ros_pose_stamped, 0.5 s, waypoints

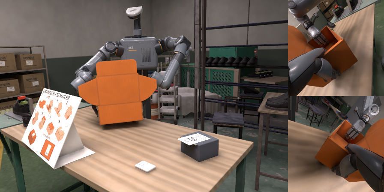R 532 -318 853, 0 1 -100, 0 100 1, 4, tips 17 37 123, 24 57 124, 6 58 124, -14 58 121. L 535 -73 861, 0 1 -100, 4 100 1, 4, tips 17 -37 123, 24 -57 124, 6 -57 124, -14 -57 120. Base. Camera 1892 -252 1239, -97 15 -21, 16 99 -4
right_pose: {position: {x: 0.5315, y: -0.3180, z: 0.8534}, orientation: {x: -0.002, y: -1.000, z: -0.005, w: 0.000}}
right_gripper: {position: 0.0037}
right_thumb: {thumb_x: 0.0167, thumb_y: 0.0371, thumb_z: 0.1228}
right_index: {index_x: 0.0244, index_y: 0.0571, index_z: 0.1241}
right_middle: {middle_x: 0.0056, middle_y: 0.0576, middle_z: 0.1236}
right_ring: {ring_x: -0.0136, ring_y: 0.0580, ring_z: 0.1206}
left_pose: {position: {x: 0.5348, y: -0.0727, z: 0.8611}, orientation: {x: -0.021, y: -1.000, z: -0.004, w: 0.002}}
left_gripper: {position: 0.0038}
left_thumb: {thumb_x: 0.0168, thumb_y: -0.0370, thumb_z: 0.1229}
left_index: {index_x: 0.0244, index_y: -0.0572, index_z: 0.1237}
left_middle: {middle_x: 0.0056, middle_y: -0.0574, middle_z: 0.1237}
left_ring: {ring_x: -0.0135, ring_y: -0.0574, ring_z: 0.1204}
base: {forward: 0.0000, left: 0.0000, turn_left: 0.000}

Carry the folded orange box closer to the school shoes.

right_pose: {position: {x: 0.5327, y: -0.3235, z: 0.8102}, orientation: {x: -0.003, y: -1.000, z: -0.004, w: -0.001}}
right_gripper: {position: 0.0000}
right_thumb: {thumb_x: 0.0201, thumb_y: 0.0613, thumb_z: 0.1120}
right_index: {index_x: 0.0234, index_y: 0.0440, index_z: 0.1188}
right_middle: {middle_x: 0.0056, middle_y: 0.0507, middle_z: 0.1207}
right_ring: {ring_x: -0.0136, ring_y: 0.0556, ring_z: 0.1197}
left_pose: {position: {x: 0.5354, y: -0.0807, z: 0.8192}, orientation: {x: -0.023, y: -1.000, z: 0.003, w: -0.003}}
left_gripper: {position: 0.0000}
left_thumb: {thumb_x: 0.0201, thumb_y: -0.0625, thumb_z: 0.1117}
left_index: {index_x: 0.0235, index_y: -0.0425, index_z: 0.1170}
left_middle: {middle_x: 0.0056, middle_y: -0.0518, middle_z: 0.1209}
left_ring: {ring_x: -0.0135, ring_y: -0.0566, ring_z: 0.1202}
base: {forward: 0.0001, left: 0.0000, turn_left: 0.000}
